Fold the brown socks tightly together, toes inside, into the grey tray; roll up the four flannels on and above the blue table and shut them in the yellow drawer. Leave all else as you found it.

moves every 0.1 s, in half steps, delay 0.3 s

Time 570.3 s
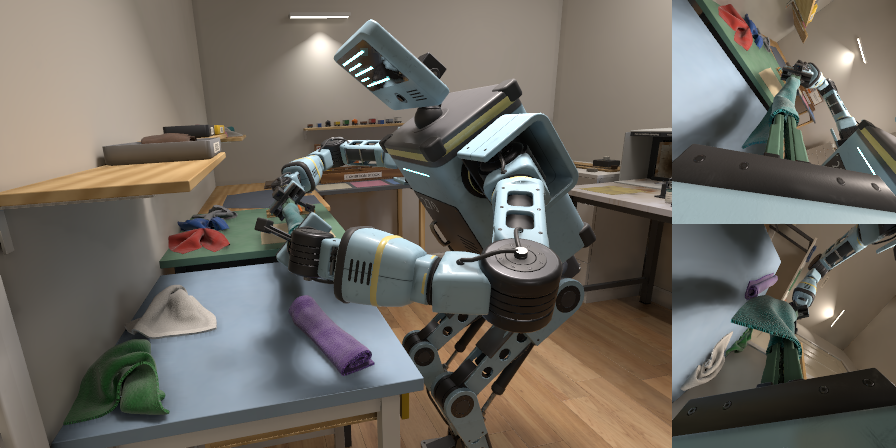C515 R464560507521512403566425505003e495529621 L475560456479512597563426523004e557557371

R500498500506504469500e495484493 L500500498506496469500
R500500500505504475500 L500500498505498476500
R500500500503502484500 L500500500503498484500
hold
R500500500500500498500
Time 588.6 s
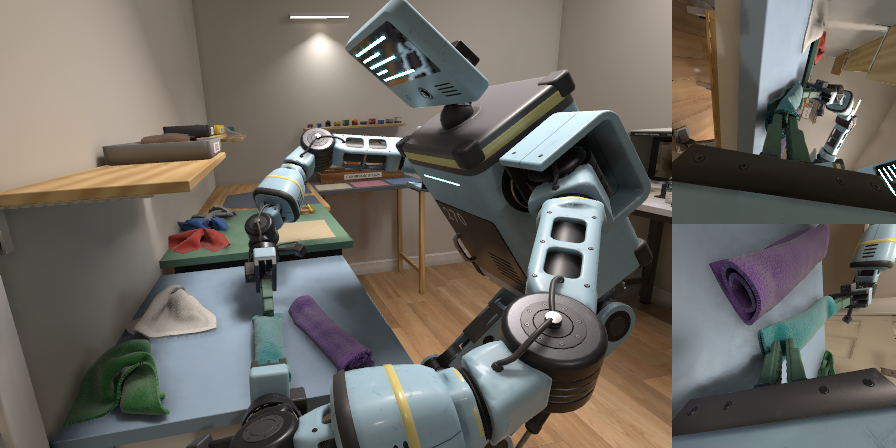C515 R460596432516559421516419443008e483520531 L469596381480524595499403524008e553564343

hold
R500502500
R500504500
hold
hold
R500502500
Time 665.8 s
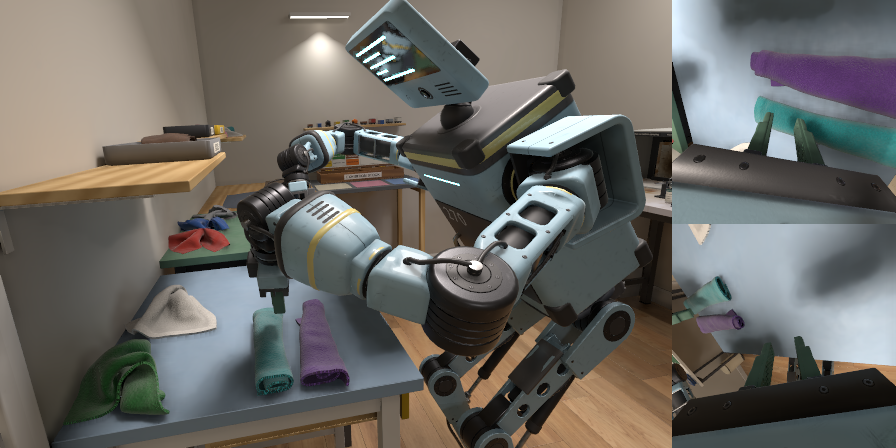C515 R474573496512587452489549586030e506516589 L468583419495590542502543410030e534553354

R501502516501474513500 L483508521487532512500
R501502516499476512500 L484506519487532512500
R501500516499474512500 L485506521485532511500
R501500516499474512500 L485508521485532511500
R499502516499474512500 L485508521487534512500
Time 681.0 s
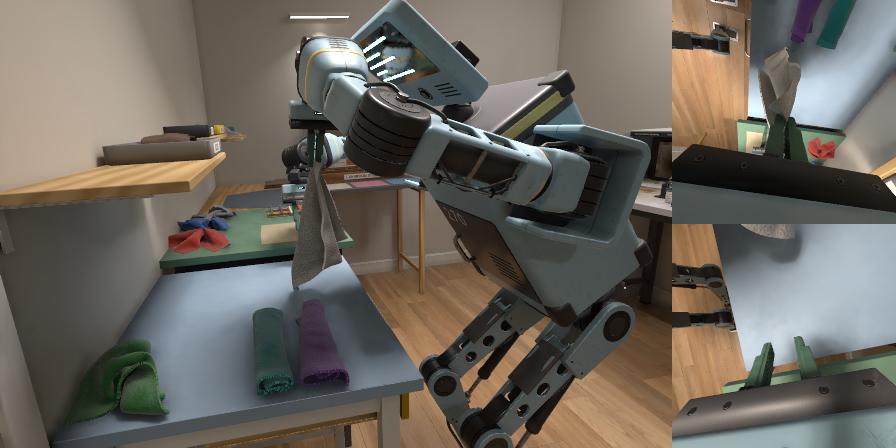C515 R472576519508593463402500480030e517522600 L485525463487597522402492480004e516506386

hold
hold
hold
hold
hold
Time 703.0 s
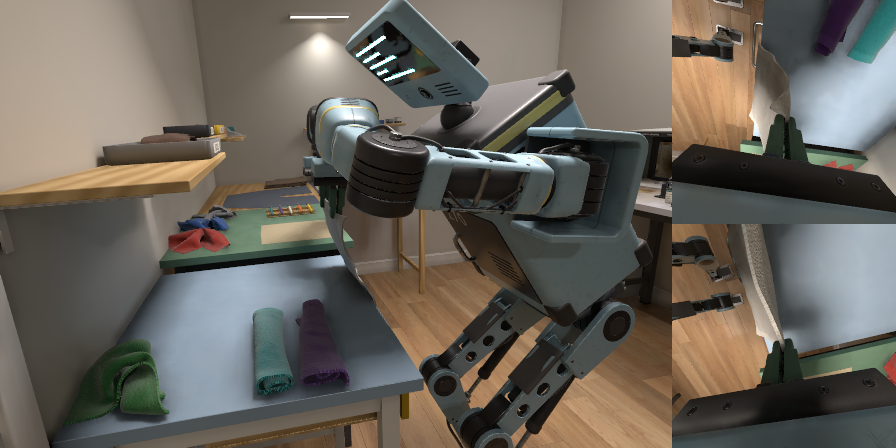C515 R487556503495600495402494480003e501512581 L494554465489597522402494480004e515519380

R445498488499500506500 L445498488499500506500
R445498488499500506500e490494481 L447500489499500506500e497494505
R447498489499500506500 L447500489499500506500
R447498491500500508500 L447496489498500508500
R447498491498500508500 L445498488498500508500
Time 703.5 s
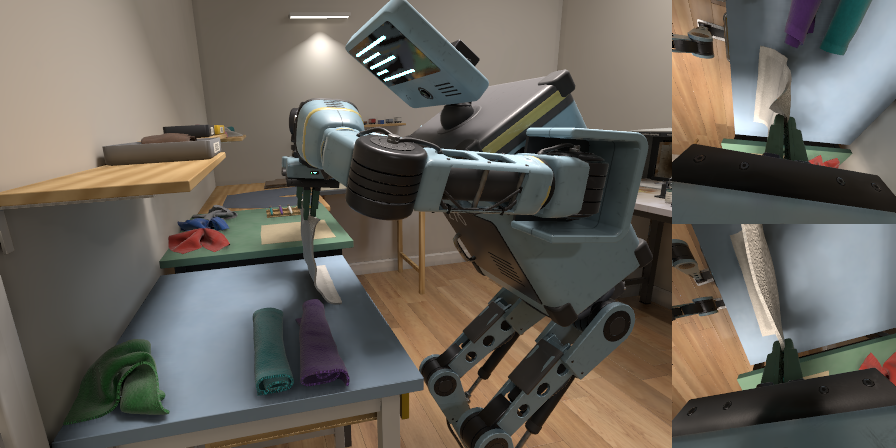C515 R472556500490599494403489480003e497514577 L479554462484596521403489480004e515520381

R445498488498500508500 L445498488498500508500
R447498489498500508500 L447498489498500508500
R459498491 L459498491499500506500
R471498494499500504500 L471500494499500506500
R484500497499500504500 L484500497
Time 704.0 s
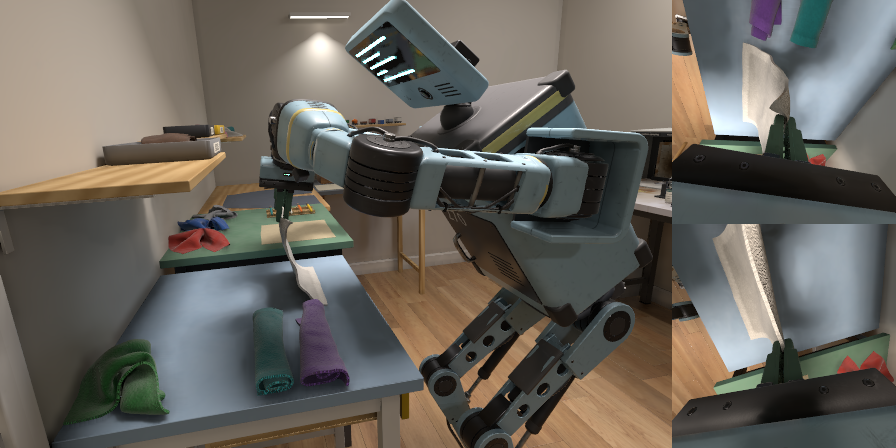C515 R457555496484598493403483480003e494513572 L464553459479596520404483480004e514520383

hold
hold
hold
hold
hold
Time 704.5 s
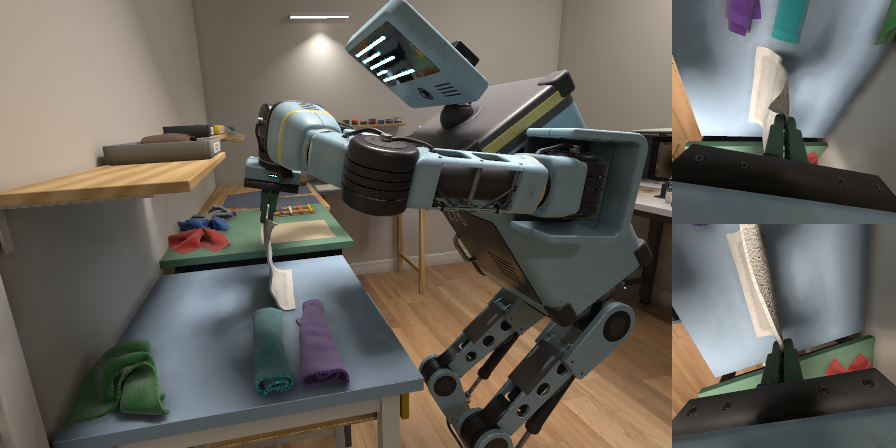C515 R450555495481598492404480480003e493514569 L458553458475595519404479480004e513520385

hold
hold
hold
hold
hold
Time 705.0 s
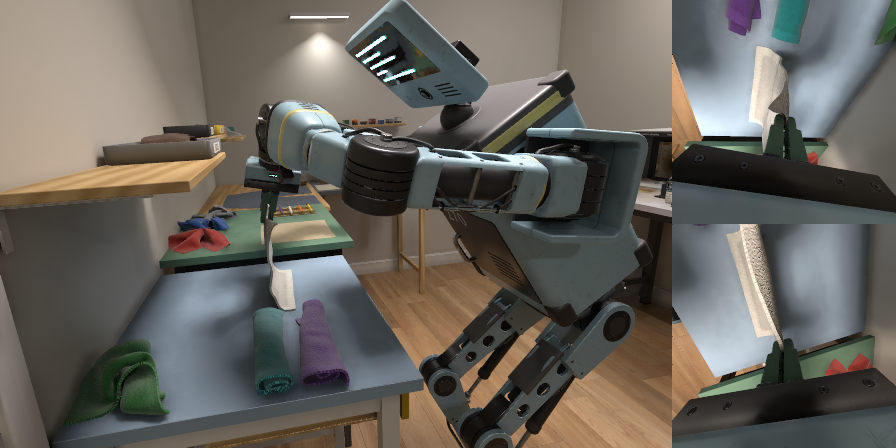C515 R450555495481598492404480480003e493514569 L458553458475595519404479480004e513520385

hold
hold
hold
hold
R506500501 L506502501
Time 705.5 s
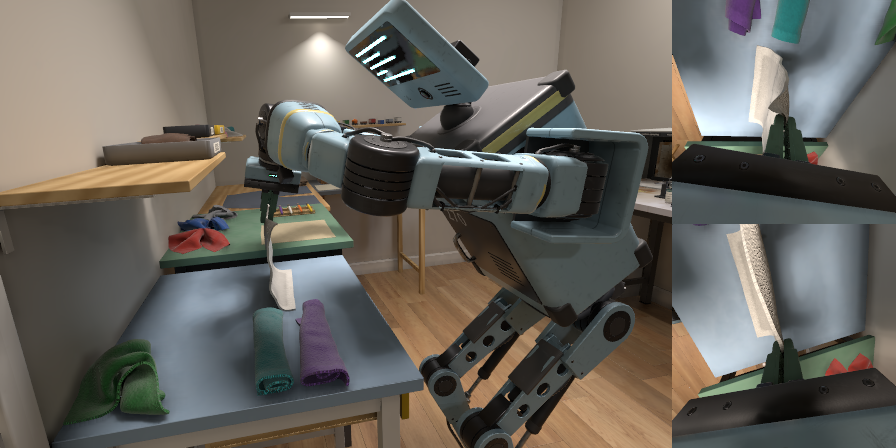C515 R450555495481598492404480480003e493514569 L458553458475595519404479480004e513520385

R514500503 L514506503
R523502505 L522512505
R529506506 L529516506500500498500e505500487
R531508507 L531516507
R531508507500500498500 L531514507500502498500
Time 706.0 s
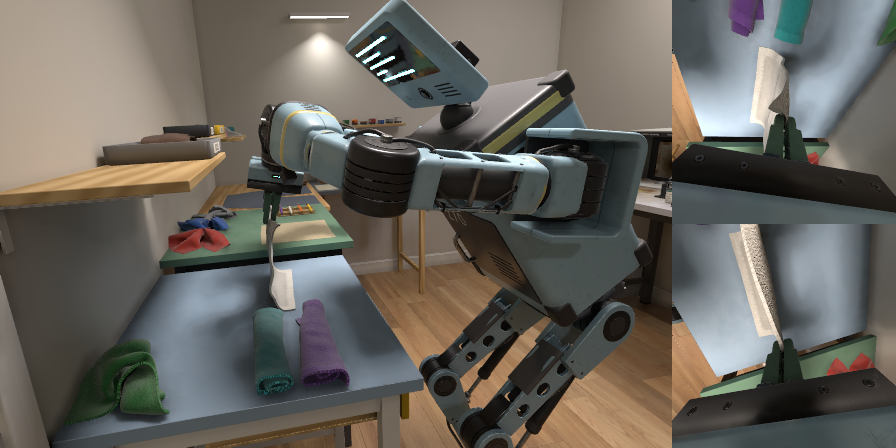C515 R452555495481598492404480480003e493514570 L460554458475595519404479480004e513520384

R531512507 L531518507
R531512507501500496500 L531516507500500498500
R531514507 L531516507501500496500
R532516505500500498500 L531516507501500496500
R532518505500500498500 L529516506
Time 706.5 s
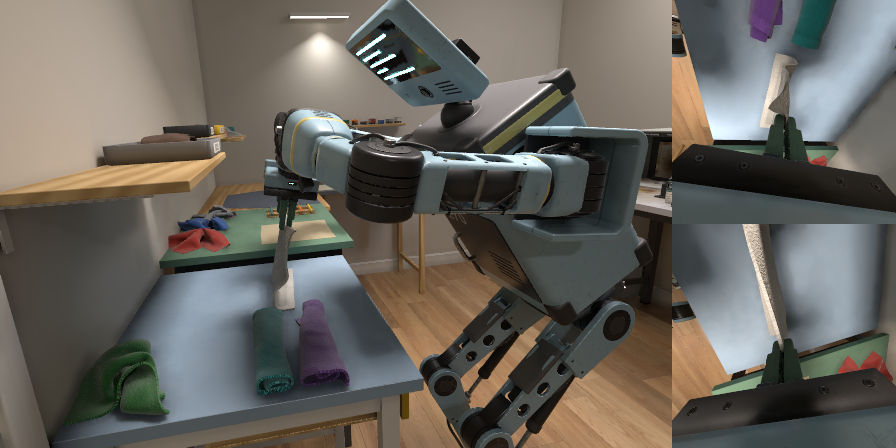C515 R461558497482598492404481480003e495514574 L468559460477595520404481480004e514522381

R531518507501500496500 L529516506500500498500
R529518506501500496500e508500512 L529518506501500496500
R529520506501500496500 L529520506501500494500
R529522506501500494500 L527520506501500494500e501506496
R527522506501500494500 L527520506501500496500
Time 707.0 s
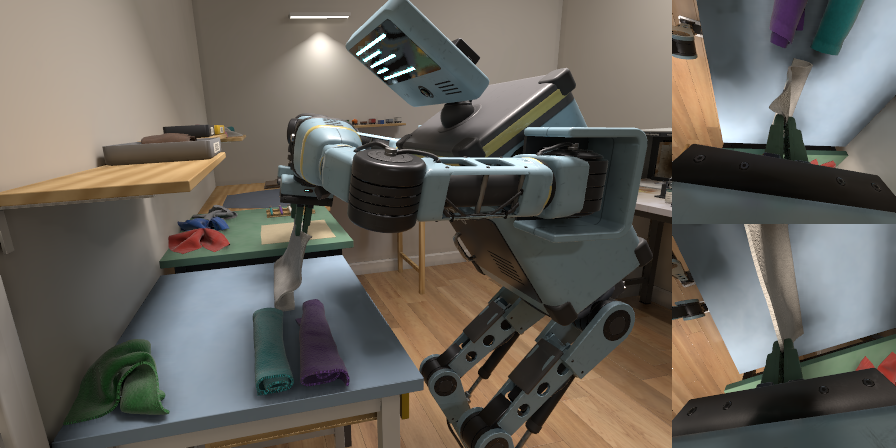C515 R469562499485599493403484480003e497516577 L476563462480596521403484480004e515524379

R525524505501500494500 L525522505501500496500
R527526506 L525524505501500494500
R525526505501500496500 L523526505
R525526505 L523526505501502496500
R523526505501498496500 L523526505
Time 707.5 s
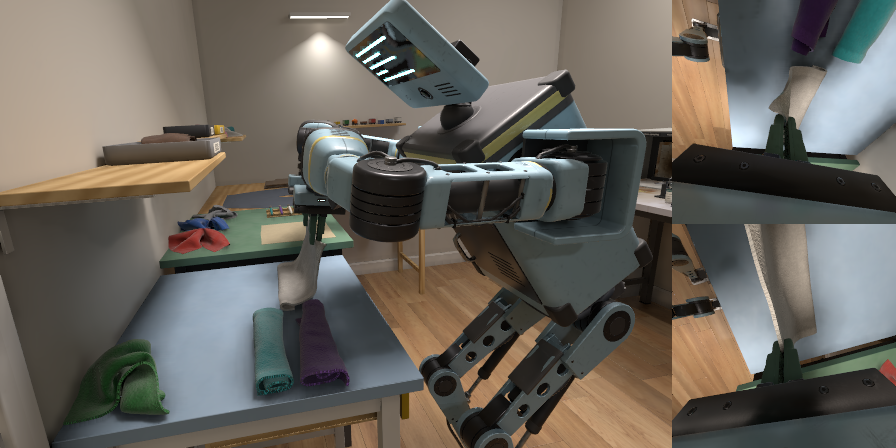C515 R477569501490599494403489480003e498518580 L484569463484596522403488479004e515527378

R523526505 L523526505501500496500
R522526505501500496500 L522528505
R522528505 L522528505500500498500
R522530505 L522528505500500498500
R522528505500500498500 L520528504501500496500
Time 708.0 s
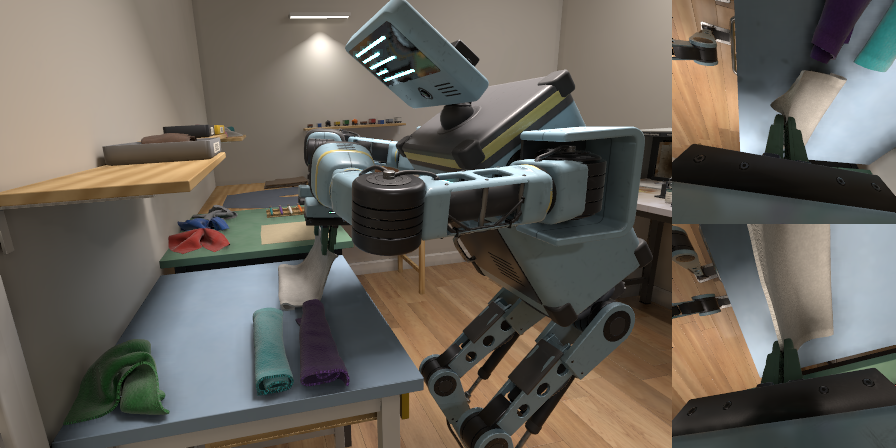C515 R484576502492600495403491479003e499521582 L490576465487597522402492480004e515532378

R520528504 L518528504
R520530504500500498500e502504500 L518528504
R520530502500500498500e501508504 L518528504500500498500
R518530504e502512502 L518528504e500510500
R518532504500500498500 L518532504
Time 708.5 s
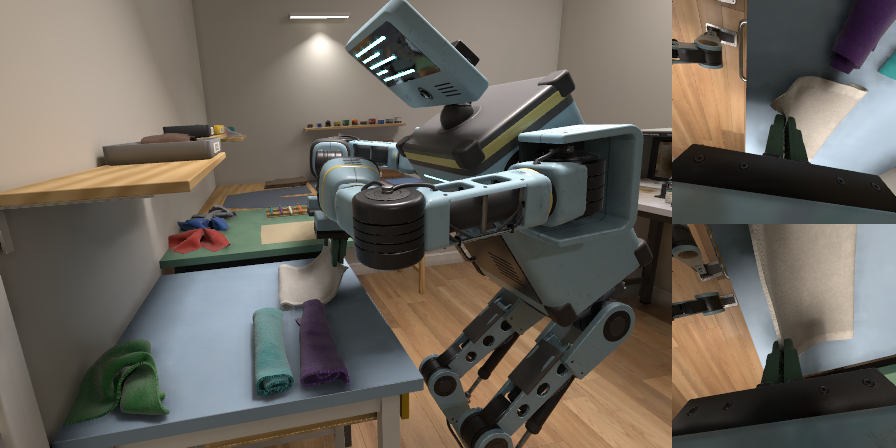C515 R489584503494600495402493480003e500525583 L496584466489597523402494480004e515537377

R518530504 L516528503
R518530504 L518530504500500500500
R516528503500500502510 L518530504500500502510
R512524502500500502505 L514524503500500502504
R510516502500500502509 L510516502
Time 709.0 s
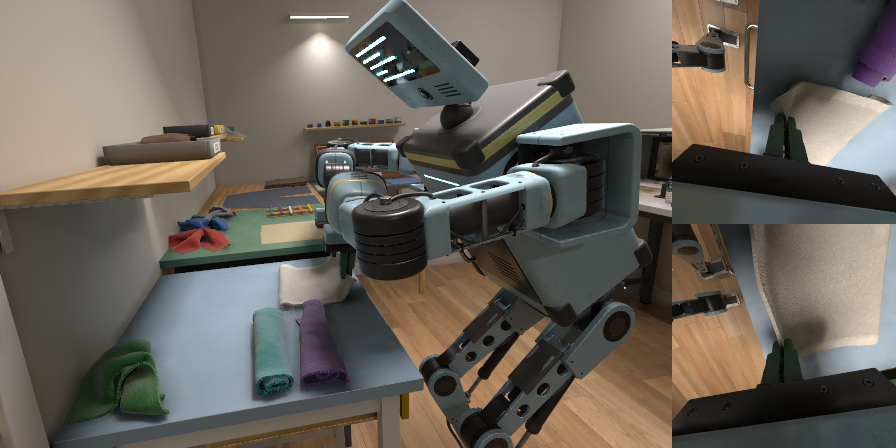C515 R494592504495600495402494480003e500528584 L500592467490597523402494480004e516540377

R506508501 L506508501500500500504
R504502501500500500513 L502502500500500500516
R500494500500500498500 L498494500
R496486499500500498504 L496486499500500498504
R496484499500498498500 L496484499
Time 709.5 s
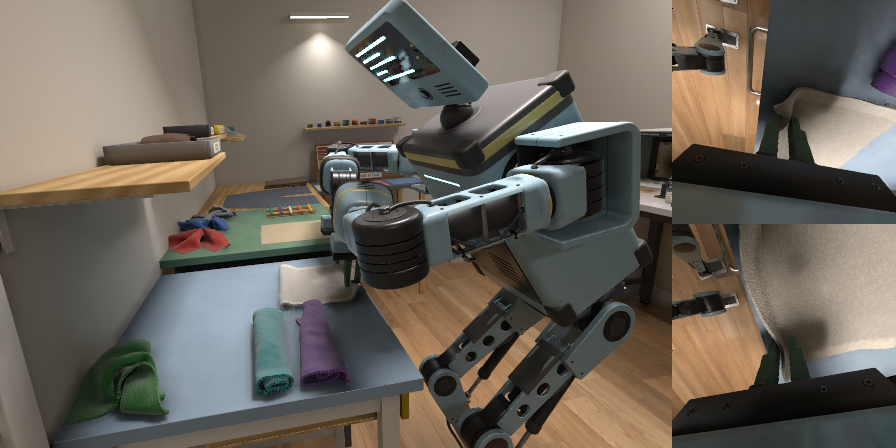C515 R497597505493600495402493480023e500531584 L503597467488597523402493480023e516544378

R496484499500500498500 L496484499500500498500
R496490499 L498490500
hold
R500500500
L500500500
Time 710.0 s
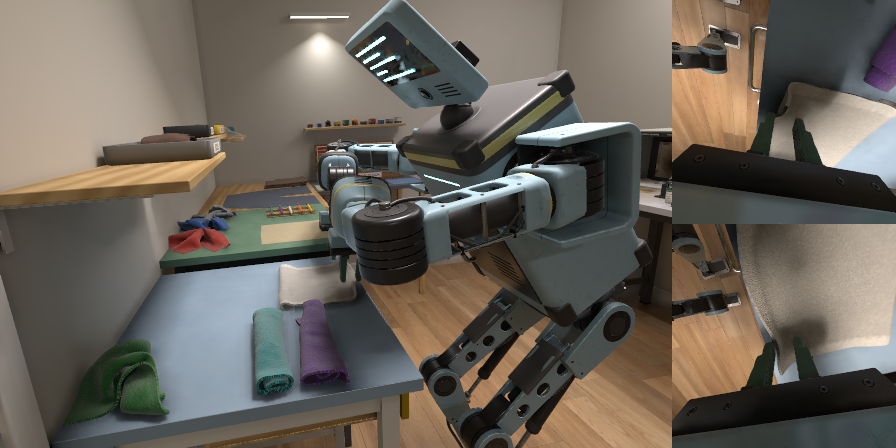C515 R496593505495600495402494480027e500530584 L503593467490597523402495480027e516542378

hold
R496494499500500498500 L497494497500500498500
R488484499501498496500 L489484496501500496500
R478474499501496494503 L477474491499502496504
R467468499502494492500 L468468487499506494500
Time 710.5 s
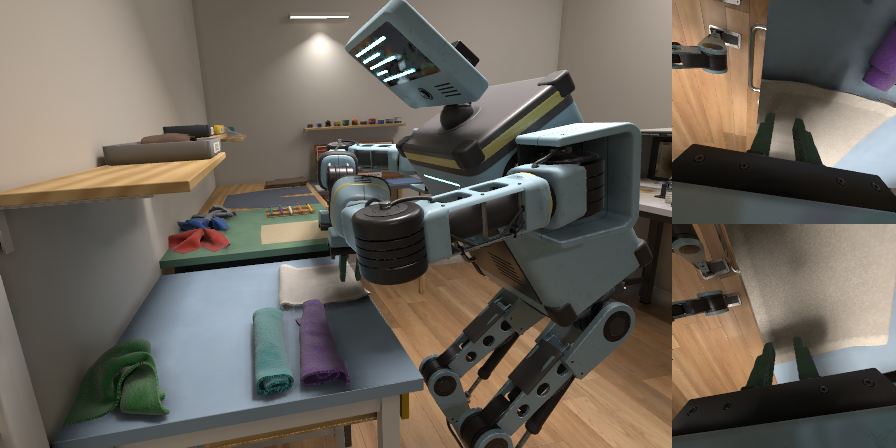C515 R496593505495600495402495480027e500530584 L502593467490597523402495480027e516542378

R465472499501486494500 L464472484499514496500
R467484501498476500500 L469484483498524502500
R469492502495468503500e505492505 L474492486497532505500
R473496502495464503500 L476496489495534505500
R473496500495464503500 L476498489495534505500
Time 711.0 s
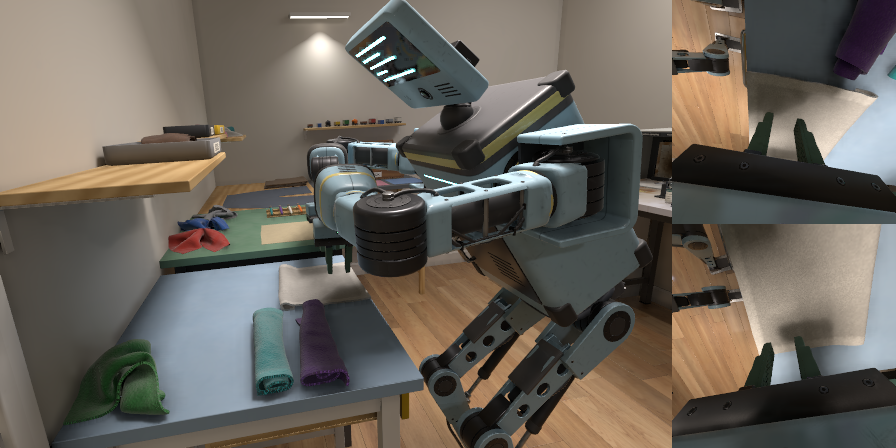C515 R488586504500600496405499469030e500527584 L494586463496597523400498490031e516538376

R475498501496466501500 L478498489494534507500
R477498501498466502500 L478496487496534507500
R480498500497466503500 L480496488497534505500
R480498500495464503500 L480498490495534505500
R479498502495464503500 L482498490494534507500
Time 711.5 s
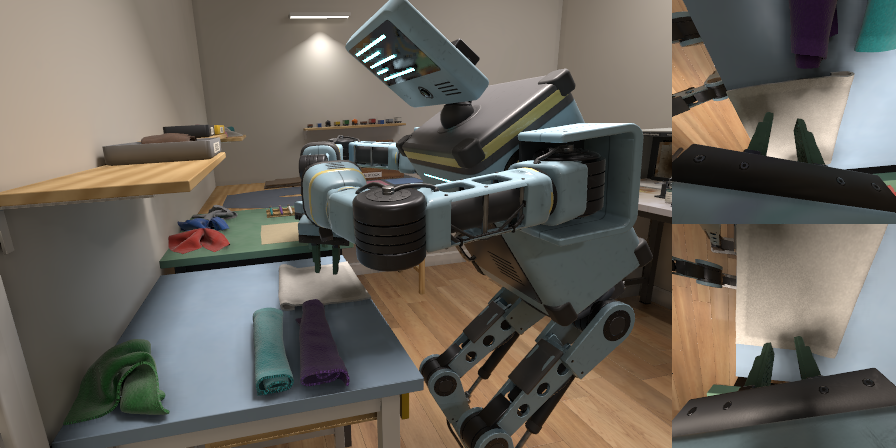C515 R481585505501600492418496442030e501526584 L489585461497598520402493520031e516537377

R479498502495466503500 L482500490496534507500e498490502
R480498500495466503500e500498500 L482498488497534505500
R480498500495466503500 L480498488495534505500
R480498500495464503500 L480498490494534507500
R477500501495464503500 L478500489496534507500
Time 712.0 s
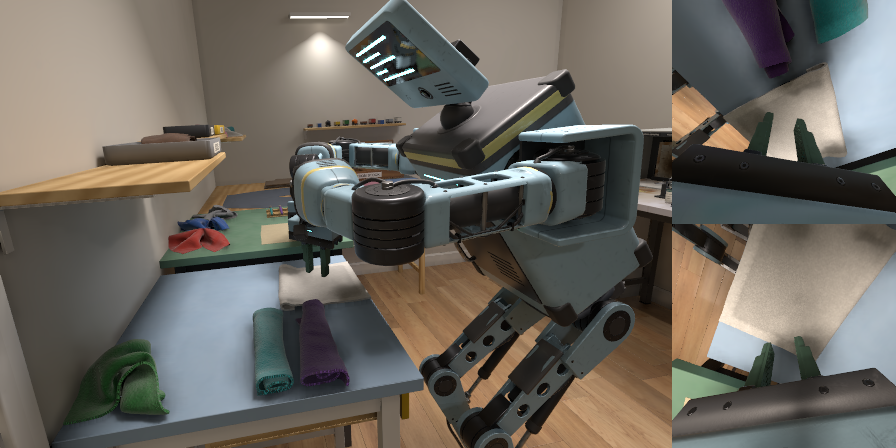C515 R476585505501599487442490419030e501528585 L484585458498598517414490550031e515535377

R477500501496466501500 L476500489497536505500
R475502501498466502503 L474502486497536505500
R473504500497464503500 L476504489497534505500
R471508500499464506500 L474508488497534505500
R472514498499466506500 L472516488499534506500
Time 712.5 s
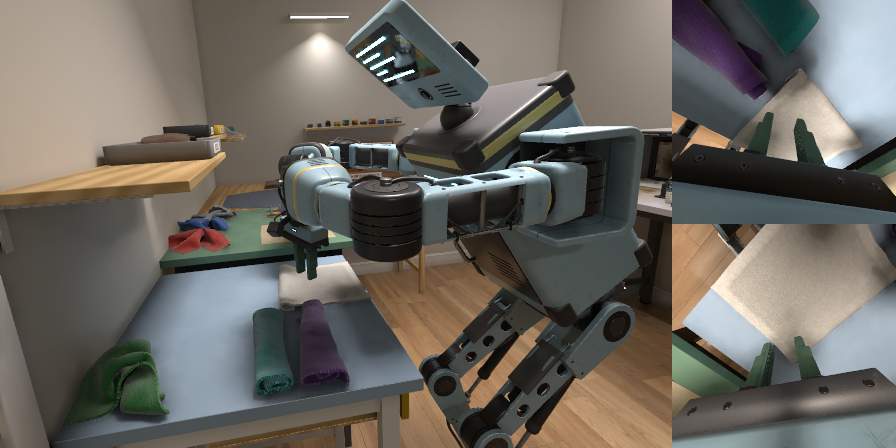C515 R470584505504599484471485405030e501528585 L477584454498599514436488576031e515534378

R470522498499466506500 L470522486499534506500e500504502
R468526497498466508500 L468526485499536506500
R472524496499470506500 L472522488499532506500
R478520497499476504500e491502486 L478520489499524504500
R486510497499484504500 L485512493500514502500
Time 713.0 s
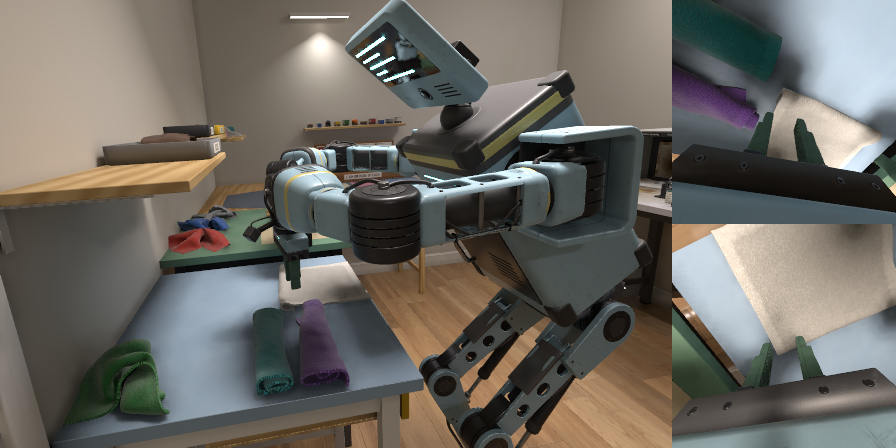C515 R462588505504599483505483402033e498531582 L470588451497599513465487593031e514536379

R494504499500494502500
hold
hold
hold
R497504503502500500500 L500506502500500500503
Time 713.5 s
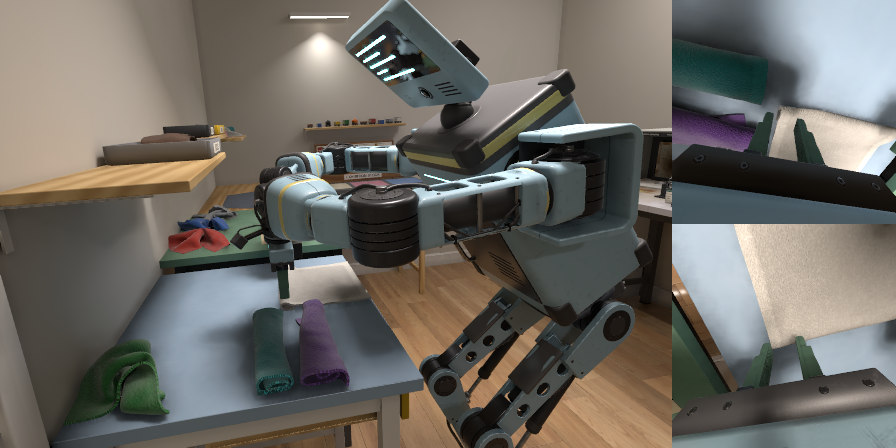C515 R458592504504598483521483404033e496532579 L466592449497599513480487597031e514537381

R495512505502500500503 L501512504
R495520505504500501500 L501520506
R495526505506502501500 L501526506502500500500
R495528503 L502528502
R498526502 L500528500
R500522500 L500522500
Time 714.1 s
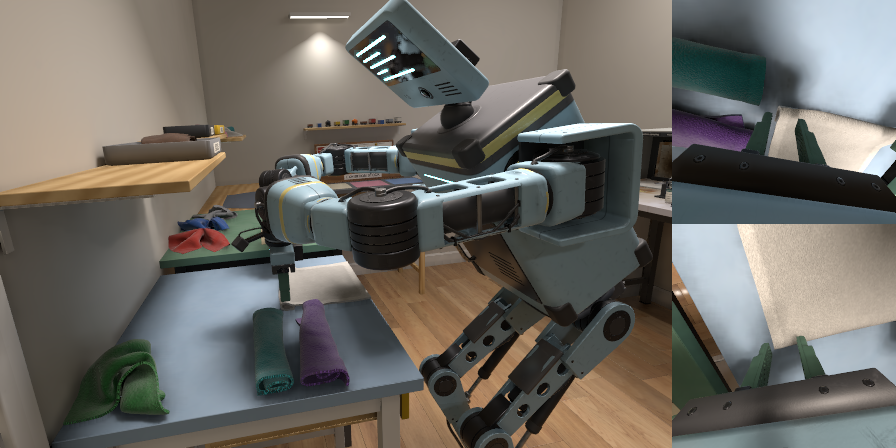C515 R457594505503599485521485403036e496532579 L466594450497599513480487597034e514539381

R500516500 L500516500
R500508500 L500508500
hold
hold
hold
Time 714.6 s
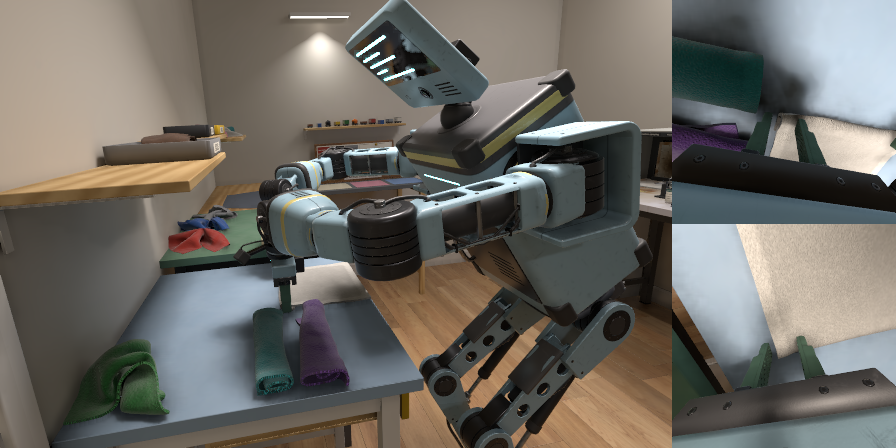C515 R456601505503599486520486403036e496535578 L466601450497599514480486597034e514542381

L500502500
R500502500
R500504500 L500504500
R500504500 L500504500
R500504500 L500504500
R500504500 L500504500
hold
